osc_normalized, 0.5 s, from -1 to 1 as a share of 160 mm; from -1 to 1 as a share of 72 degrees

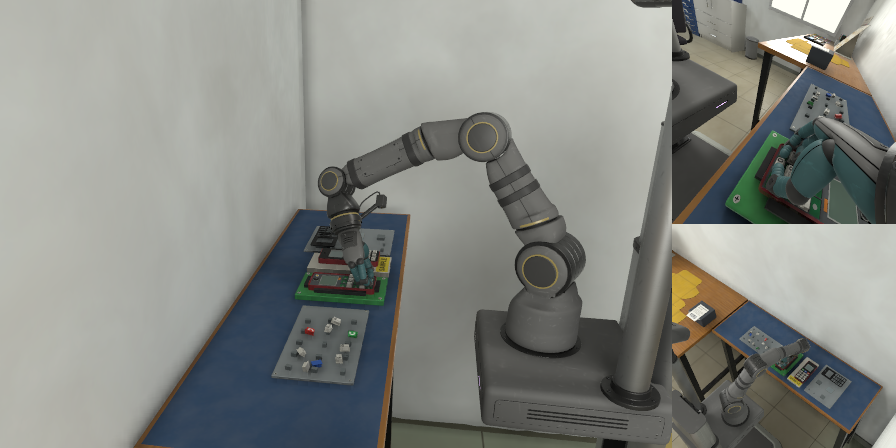R 395 -13 24, -39 -11 -91, 1 99 -12, 4, tips 15 25 91, 16 48 91, 6 37 58. Base. Camera 277 1026 538, 17 -92 -35, -98 -18 0

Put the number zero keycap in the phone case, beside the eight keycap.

[0.000, 0.000, 0.000, 0.000, 0.000, 0.000, 0.75, -0.001, -0.031, 0.002, -0.003, 0.034, 0.004, 0.000, 0.000, 0.000, 0.000, 0.000, 0.000]
